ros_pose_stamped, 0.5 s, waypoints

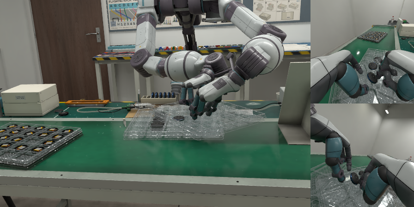R 810 225 65, 45 -2 -89, 69 -63 36, 0, tips 30 54 100, 26 60 154, 8 54 93. L 861 277 76, -30 -36 -88, -77 64 0, 24, tips 22 -28 152, 22 -90 154, 9 -54 87. Base. Camera 1962 519 441, -90 -35 -27, -34 94 -6
right_pose: {position: {x: 0.8097, y: 0.2248, z: 0.0652}, orientation: {x: 0.879, y: 0.416, z: 0.204, w: 0.109}}
right_gripper: {position: 0.0000}
right_thumb: {thumb_x: 0.0298, thumb_y: 0.0542, thumb_z: 0.0999}
right_index: {index_x: 0.0258, index_y: 0.0598, index_z: 0.1537}
right_middle: {middle_x: 0.0080, middle_y: 0.0543, middle_z: 0.0931}
left_pose: {position: {x: 0.8613, y: 0.2765, z: 0.0763}, orientation: {x: 0.411, y: -0.879, z: 0.104, w: 0.216}}
left_gripper: {position: 0.0237}
left_thumb: {thumb_x: 0.0222, thumb_y: -0.0280, thumb_z: 0.1525}
left_index: {index_x: 0.0221, index_y: -0.0900, index_z: 0.1542}
left_middle: {middle_x: 0.0088, middle_y: -0.0541, middle_z: 0.0872}
base: {forward: 0.0000, left: 0.0000, turn_left: 0.000}

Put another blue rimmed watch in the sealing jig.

right_pose: {position: {x: 0.8135, y: 0.2297, z: 0.0637}, orientation: {x: 0.879, y: 0.418, z: 0.203, w: 0.107}}
right_thumb: {thumb_x: 0.0298, thumb_y: 0.0544, thumb_z: 0.0996}
right_index: {index_x: 0.0257, index_y: 0.0595, index_z: 0.1539}
right_middle: {middle_x: 0.0080, middle_y: 0.0543, middle_z: 0.0930}
left_pose: {position: {x: 0.8609, y: 0.2764, z: 0.0722}, orientation: {x: 0.412, y: -0.879, z: 0.104, w: 0.217}}
left_gripper: {position: 0.0230}
left_thumb: {thumb_x: 0.0213, thumb_y: -0.0276, thumb_z: 0.1526}
left_index: {index_x: 0.0221, index_y: -0.0884, index_z: 0.1542}
left_middle: {middle_x: 0.0088, middle_y: -0.0546, middle_z: 0.0845}
